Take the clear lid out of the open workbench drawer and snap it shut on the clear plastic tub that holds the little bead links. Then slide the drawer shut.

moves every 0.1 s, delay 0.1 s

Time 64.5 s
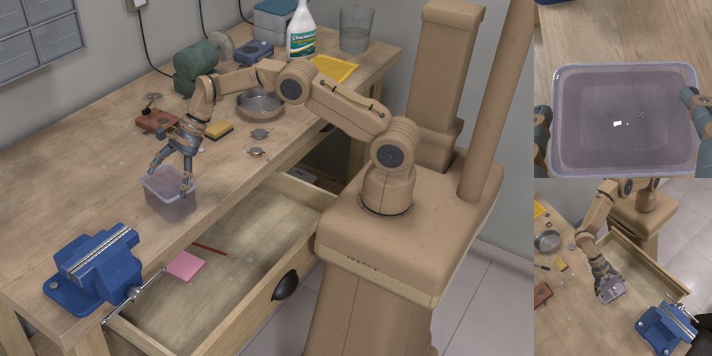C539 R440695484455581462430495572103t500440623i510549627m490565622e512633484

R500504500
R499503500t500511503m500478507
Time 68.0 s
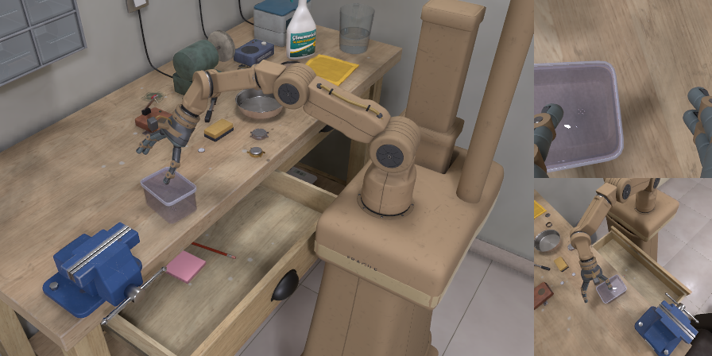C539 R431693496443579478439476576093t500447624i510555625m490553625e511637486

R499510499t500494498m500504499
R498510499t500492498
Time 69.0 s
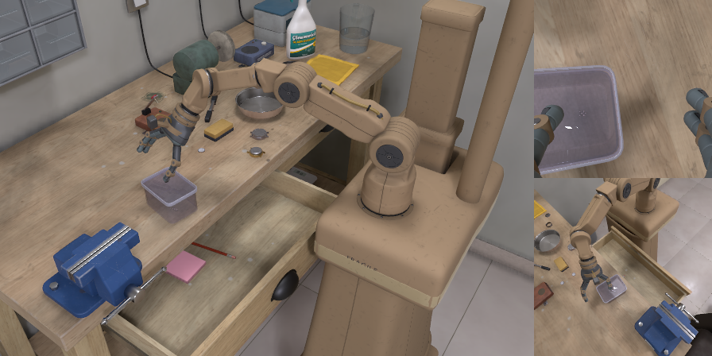C539 R432689493443579478438477575089t500449622i510551623m490552623e512632484

R525487467501500499500t500502500i500495500m500496500
R535497464501501497500t500502500i500495500m500496500
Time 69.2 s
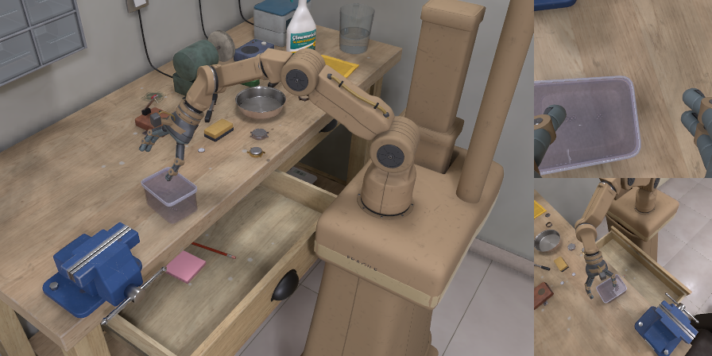C539 R437685486443579478439476575085t500450622i510548623m490550623e517622480

R538506464504503493500t500502500i500495500m500496500
R536512465507505488500t500503500i500495500m500496500
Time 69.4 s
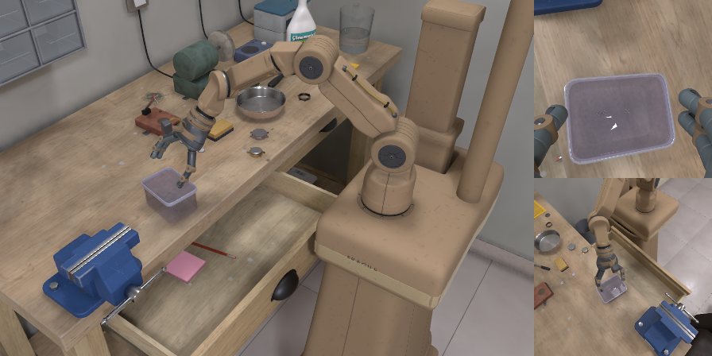C539 R446686478445582482440476576081t500451622i510545623m490548623e522615475

R533516464509504486500t500503500i500495500m500496500
R531518464511503486500t500503500i500495500m500496500
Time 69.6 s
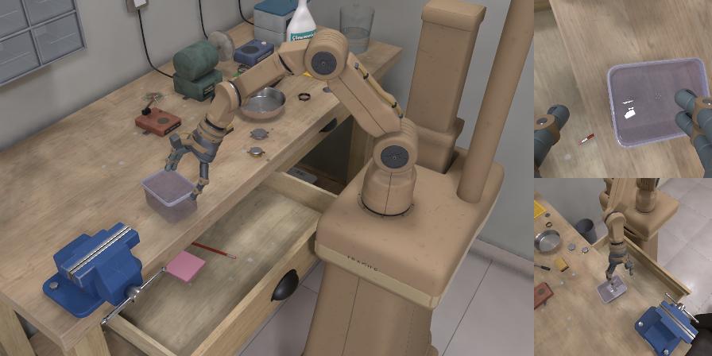C539 R454689471453588490440477577077t500453622i510543623m490545623e525611469

R530518465513501488500t500503500i500495500m500496500
R529517465515500490500t500503500i500495500m500496500
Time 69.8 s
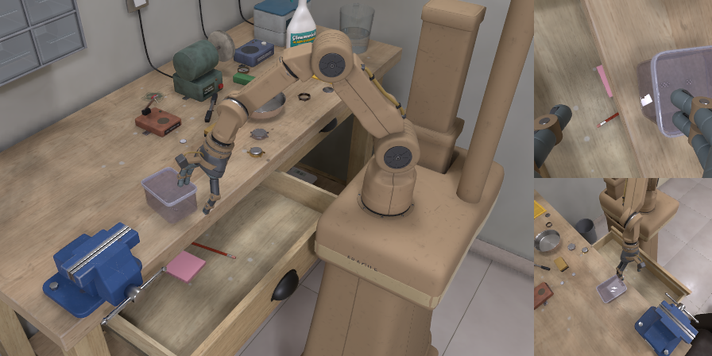C539 R461694463461592499439475575072t500455622i510540623m490543623e526610463

R527516467516498491500t500504500i500495500m500496500
R526516469516497493500t500504500i500495500m500495500
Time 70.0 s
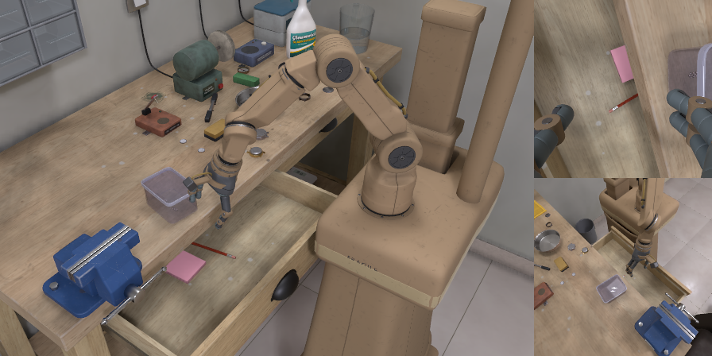C539 R467697456467594511436470570068t500457622i510537623m490541623e526610457

R525515471516496496500t500504500i500495500m500495500
R523514473516494497500t500504500i500495500m500495500
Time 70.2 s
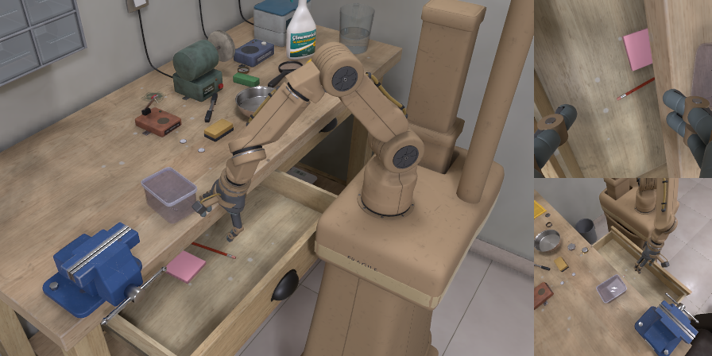C539 R473700449470593522433463564063t500459622i510534623m490538623e527611451

R522513475515493498500i500495500m500495500
R520513476515492500500t500503500i500495500m500495500
